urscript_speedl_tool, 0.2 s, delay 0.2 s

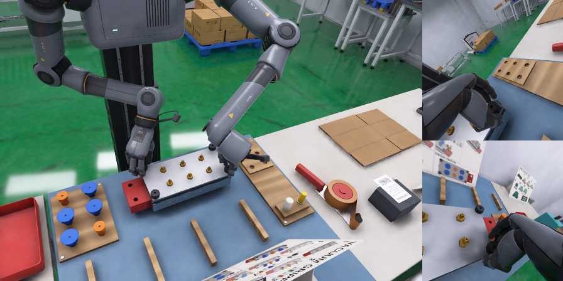R -152 721 628, 1 100 -1, -31 0 -95, 35, tips 17 21 123, 26 72 124, 6 72 124, -13 40 66. L 128 720 643, 1 100 -1, 3 -1 -100, 35, tips 17 -21 123, 26 -73 125, 6 -73 125, -13 -41 67. Base. Camera 821, 6 68 73, 100 -9 0

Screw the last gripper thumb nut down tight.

speedl(in_tool([-0.001, -0.002, -0.002, 0.02, 0.01, -2.18]), a=5) # right
rq_move(162) # right
set_thumb([0.000, 0.000, 0.000]) # right
set_index([0.000, 0.000, 0.000]) # right
set_middle([0.000, 0.000, 0.000]) # right
set_ring([0.000, 0.000, 0.000]) # right
speedl(in_tool([0.000, -0.002, 0.001, 0.01, 0.02, -2.19]), a=5) # left
rq_move(161) # left
set_thumb([0.000, 0.000, 0.000]) # left
set_index([0.000, 0.000, 0.000]) # left
set_middle([0.000, 0.000, 0.000]) # left
set_ring([0.000, 0.000, 0.000]) # left
set_base([0.000, 0.000, 0.00])
